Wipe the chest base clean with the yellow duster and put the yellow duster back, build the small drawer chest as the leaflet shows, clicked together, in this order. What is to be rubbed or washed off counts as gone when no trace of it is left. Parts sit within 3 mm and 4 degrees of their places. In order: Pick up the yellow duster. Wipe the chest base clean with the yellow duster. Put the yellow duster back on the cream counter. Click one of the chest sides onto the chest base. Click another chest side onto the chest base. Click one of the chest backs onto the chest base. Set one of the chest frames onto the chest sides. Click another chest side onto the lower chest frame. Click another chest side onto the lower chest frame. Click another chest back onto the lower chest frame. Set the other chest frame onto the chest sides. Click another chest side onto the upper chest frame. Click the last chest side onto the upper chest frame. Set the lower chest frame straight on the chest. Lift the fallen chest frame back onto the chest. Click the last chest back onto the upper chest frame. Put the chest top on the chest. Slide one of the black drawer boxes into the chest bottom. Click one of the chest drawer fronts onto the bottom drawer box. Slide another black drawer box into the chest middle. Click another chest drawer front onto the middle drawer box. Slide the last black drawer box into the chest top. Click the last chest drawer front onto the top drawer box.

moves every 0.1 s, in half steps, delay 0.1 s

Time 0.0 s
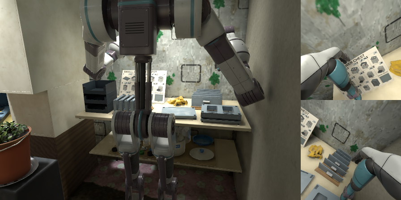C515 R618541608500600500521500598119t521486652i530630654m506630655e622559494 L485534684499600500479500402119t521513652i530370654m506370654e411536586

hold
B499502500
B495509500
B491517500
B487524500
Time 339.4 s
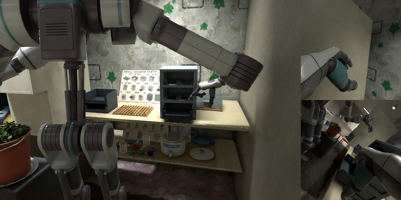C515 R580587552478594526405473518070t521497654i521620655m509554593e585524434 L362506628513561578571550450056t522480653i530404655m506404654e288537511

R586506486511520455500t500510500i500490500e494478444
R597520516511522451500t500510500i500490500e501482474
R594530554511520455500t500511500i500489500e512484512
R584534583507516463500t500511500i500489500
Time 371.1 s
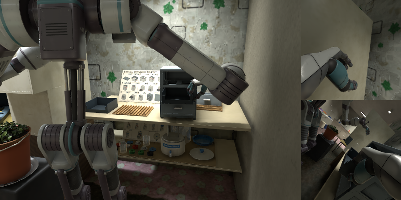C515 R568582562466591523408463513002t521545653i530568655m505569655e578540446 L362506628513560579571550450056t522480653i530404655m506404654e288537511

Rt500495500i500505500m500505500
Rt500490500i500511500m500512500
Rt500489500i500515499m500512499
Rt500493500i500509500m500507499
Rt500498500i500503500
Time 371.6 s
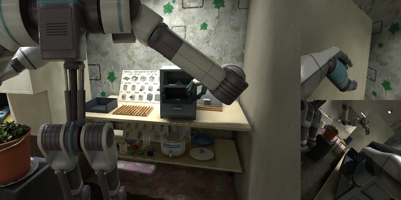C515 R568582562466591523408463513023t521536653i530580654m505580654e578540446 L362506628513560579571550450056t522480653i530404655m506404654e288537511

hold
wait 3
R500498500
R500492500
R500480500
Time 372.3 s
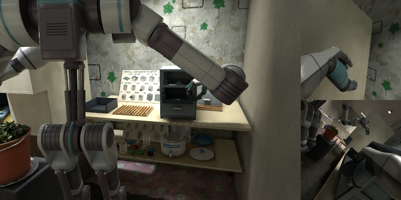C515 R568581562466591523408463513025t521535653i530580654m505580654e578540446 L362506628513560579571550450056t522480653i530404655m506404654e288537511

R500462498
R503440496
R512430488
R527434475
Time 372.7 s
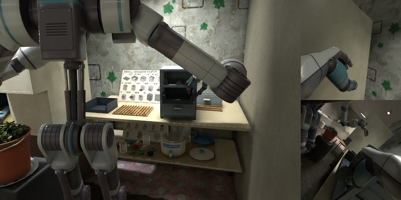C515 R569570561467591523408463513025t521535653i530580654m505580654e580536445 L362506628513560579571550450056t522480653i530404655m506404654e288537511

R530450469e513474476
R525466474
R517482483
R507494493
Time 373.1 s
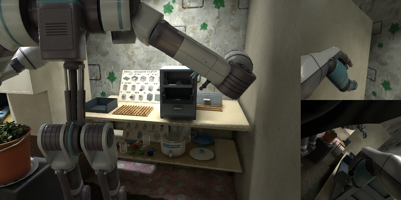C515 R574562556466591523408463513025t521535653i530580654m505580654e582532441 L362506627513560579571550450056t522480653i530404655m506404654e288537510

hold
hold
hold
Rt500499501i499502501m501499500
Rt500489502i498514503m501492495
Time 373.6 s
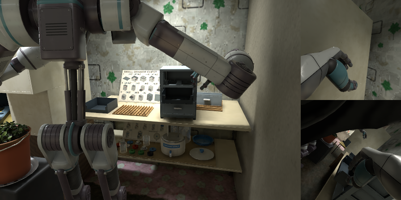C515 R574562556466591523408463513025t521535653i530581655m505580654e582532441 L362506628513560579571550450056t522480653i530404655m506404654e288537511

Rt499472503i495532503m502475471
Rt500461500i494538499m502474450
Rt501462497i494534495m502484453
Rm501499470
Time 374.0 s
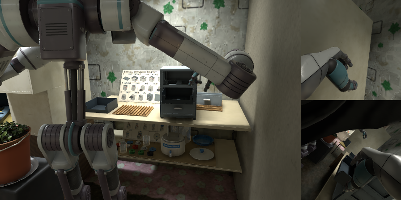C515 R574562556466591523408463513068t521498655i524620656m508553607e582532441 L362506628513560579571550450056t522480653i530404655m506404654e288537511

Ri498509497m501501487
Rt500496499m500500494
Rm500500497
hold
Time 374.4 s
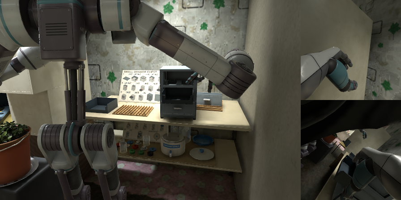C515 R574562556466591523408463513085t522486652i522629653m508554593e582532441 L362506628513560579571550450056t522480653i530404655m506404654e288537511

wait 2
R511500494503504494500t500501500i500493502
R527500487509508487500t500504501i500488502
R549502479516516479500t500507501i500486502
R568506474522522472500t499509501i499488500
